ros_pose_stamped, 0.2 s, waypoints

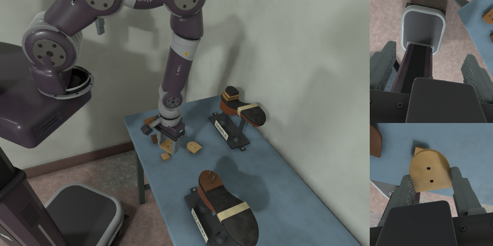R 202 -416 93, 0 0 -100, -30 -95 0, 53. L 349 -34 372, 0 0 -100, 0 -100 0, 94. Base. Camera -311 -615 730, 70 20 -69, 36 -93 9
right_pose: {position: {x: 0.2018, y: -0.4158, z: 0.0925}, orientation: {x: 0.989, y: -0.151, z: 0.002, w: 0.001}}
right_gripper: {position: 0.0526}
left_pose: {position: {x: 0.3489, y: -0.0339, z: 0.3721}, orientation: {x: -1.000, y: 0.000, z: 0.001, w: 0.001}}
left_gripper: {position: 0.0940}
base: {forward: 0.0000, left: 0.0000, turn_left: 0.000}

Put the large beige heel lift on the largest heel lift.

right_pose: {position: {x: 0.1829, y: -0.4453, z: 0.1426}, orientation: {x: 0.999, y: -0.033, z: -0.003, w: -0.002}}
right_gripper: {position: 0.0412}
left_pose: {position: {x: 0.3488, y: -0.0343, z: 0.3722}, orientation: {x: -1.000, y: 0.000, z: 0.000, w: 0.001}}
base: {forward: 0.0001, left: -0.0001, turn_left: 0.001}
